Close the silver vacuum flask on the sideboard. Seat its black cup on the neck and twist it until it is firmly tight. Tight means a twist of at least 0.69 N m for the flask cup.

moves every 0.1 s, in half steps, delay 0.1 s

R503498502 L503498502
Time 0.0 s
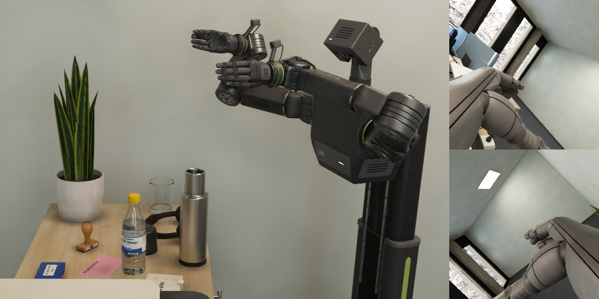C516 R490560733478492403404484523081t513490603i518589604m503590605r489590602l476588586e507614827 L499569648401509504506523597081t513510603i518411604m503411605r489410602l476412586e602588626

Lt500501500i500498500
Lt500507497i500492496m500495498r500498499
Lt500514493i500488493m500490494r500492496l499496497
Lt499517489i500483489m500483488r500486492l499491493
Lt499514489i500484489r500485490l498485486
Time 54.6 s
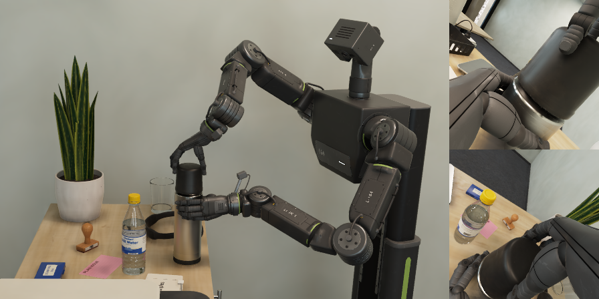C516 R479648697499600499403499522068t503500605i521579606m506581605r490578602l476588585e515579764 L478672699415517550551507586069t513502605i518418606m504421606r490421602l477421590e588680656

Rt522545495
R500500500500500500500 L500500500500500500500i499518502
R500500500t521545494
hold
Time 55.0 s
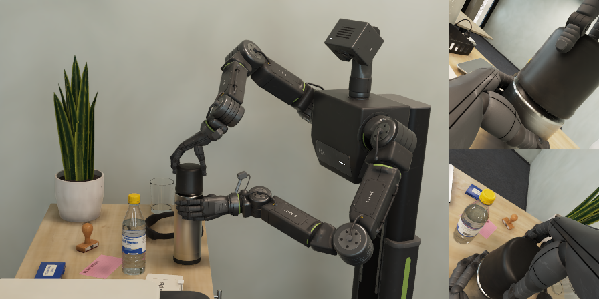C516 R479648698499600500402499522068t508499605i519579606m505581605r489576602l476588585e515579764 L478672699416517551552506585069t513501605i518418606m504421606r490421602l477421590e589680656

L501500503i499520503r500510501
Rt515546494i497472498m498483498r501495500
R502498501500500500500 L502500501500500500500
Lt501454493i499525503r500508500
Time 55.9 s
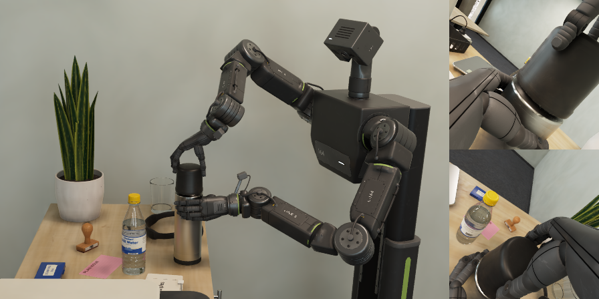C516 R479648697499600499402499518068t516499606i517579606m503579605r489574602l476588585e515579765 L478672698417517554555506583070t512501605i517415606m504421606r489421602l477421590e589679654

Rr500502500l500502499 Li499500500m500499500r500499500l500499499
R502506501501508498500t502499500i500502500m500502500r500502500l500503498 Lt500501501i500499500m500498500r500498500l500498499
Rt502500500i499502500m500502500r500502500l500503498 Lt500500501i500499500m500498500r500497500l500497499
Rt501496499i499506499m500507500r500507500l500504497 Lt500504499i500496498m500492500r500493500l500496498
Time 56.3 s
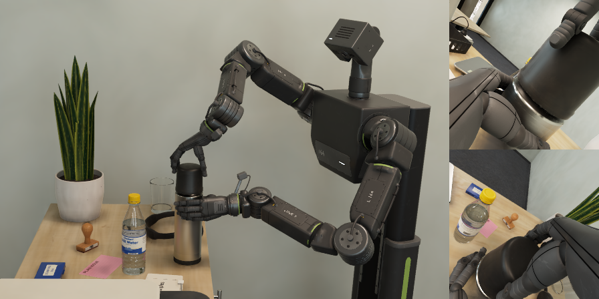C516 R479649697500600500403500523075t515495605i517582605m503582605r488576602l476591584e515580764 L478672698417517553554506584077t512505604i517412604m504419606r489419602l477420590e589679655

R502500504t499487494i500512496m500515497r501520497l500508493 Lt500509496i500489493m500487497r500487497l500489493
Rt498486493i500514493m500513496r501519496l499510491 Lt500517491i500485489m500484493r500484494l500485489
Rt498491496i501509495l499507494 Lt498514492i500485489m499488493r500487494
Rt498498499i501503498l500503497 Lt499507496i500495497l499491493
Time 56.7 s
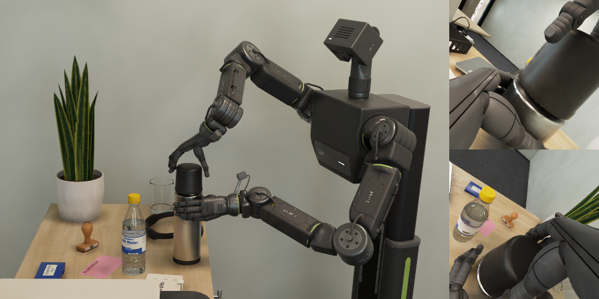C516 R479649698500600500403500524081t515485601i517594602m503595603r489593600l476596580e515580763 L478672698416517552554506584081t513515601i517403599m504406603r489406600l478411585e589679655

R502496504t501500500i500499500r500501499 Lt500500499i500502502r500497498
Rt499500500l501498502
Rl500497503 Ll499498498
Rt499500500l500496503
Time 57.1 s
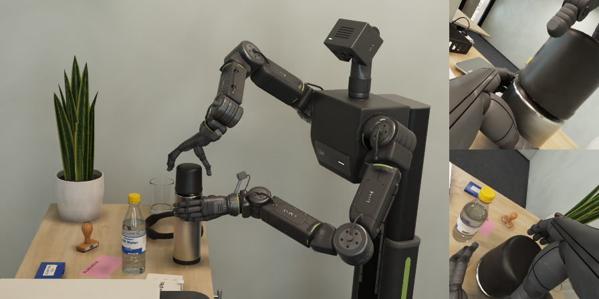C516 R479649698500600500403500524081t514482600i517596600m503597601r489597598l476599577e515580763 L478672698416517552554506584081t512521597i517399597m503399599r489399596l477404579e589679655

Rl500497503
hold
R502490501 L512498495
R502474501 L527496486
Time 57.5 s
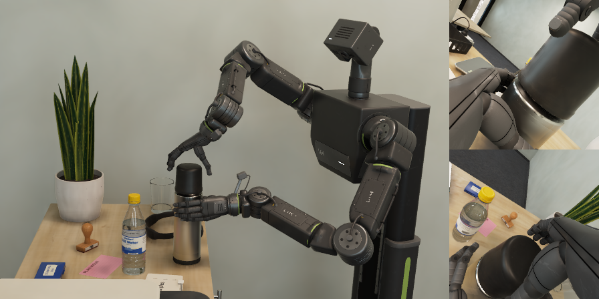C516 R479649698500600500403500524081t513482600i517596600m503597601r489597598l476595581e515579764 L478672698416517552554506584081t512521597i517399597m503399599r489399596l477404580e589679655

R506452506499498502500 L548492470
R512436512497494505500e520460521 L568486459e559488451
R519432518491488511500e524448538 L582478451e570478441
R523438523487480518500e524446554 L585470451e575470437
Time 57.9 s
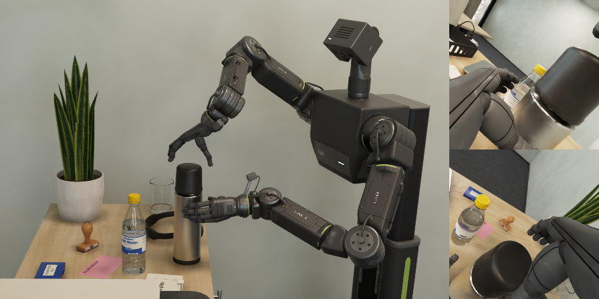C516 R479641699498600499402499522081t513482600i517596600m503597601r489597598l476595581e516576766 L487670693416517552554506584081t512521597i517399597m503399599r489399596l477404580e595679650

R529448529485476521500 L578466455e568466445
R530456532484472523500 L561466464
R531460535483472525500 L541474478
R531462535483472525500
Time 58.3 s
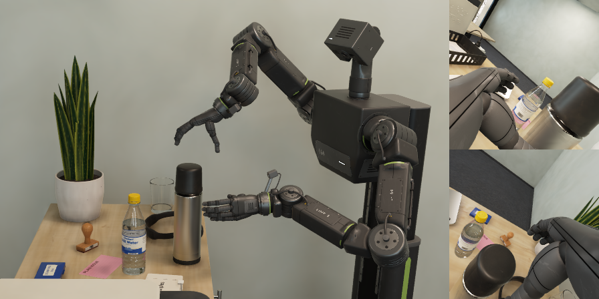C516 R484631703486598489401487508081t513482600i517596600m503597601r489597598l476595581e521567776 L500665685416517552554506584081t512521597i517399597m503399599r489399596l477404580e607673640

R528466531485474521500 L508494498
R525472524488480516500
R519480516491486511500
hold
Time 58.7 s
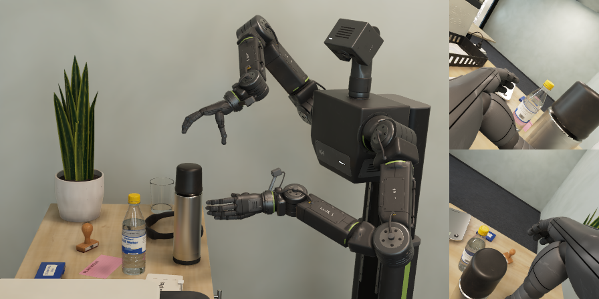C516 R488626707476595477403475495081t513482600i517596600m503597601r489597598l476595581e523562788 L501664684416517552554506584081t512521597i517399597m503399599r489399596l477404579e610672639

hold
hold
hold
hold
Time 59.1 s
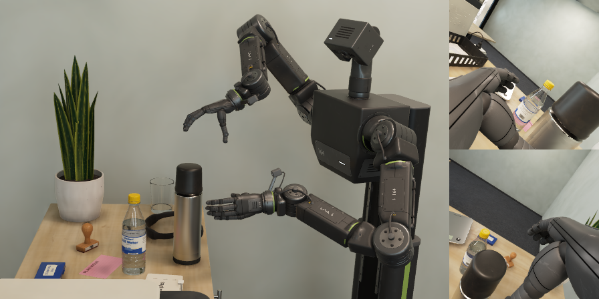C516 R489625707475594476404473494081t513482600i517596600m503597601r489597598l476595581e523562791 L501664684416517552554506584081t512521597i517399597m503399599r489399596l476403579e610672639

hold
hold
R501500503
hold
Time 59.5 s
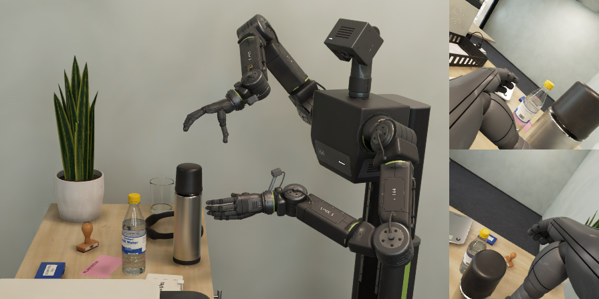C516 R489625708476594476404473494081t513482600i517596600m503597601r489597598l476595581e523562791 L501664684416517552554506584081t512521597i517399597m503399599r489399596l476403579e610672639

hold
hold
hold
hold
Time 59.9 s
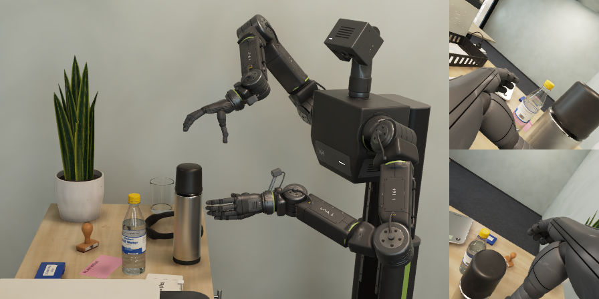C516 R489625708476594476404473494081t513482600i517596600m503597601r489597598l476595581e523562791 L501664684416517552554506584081t512521597i517399597m503399599r489399596l476403579e610672639

done
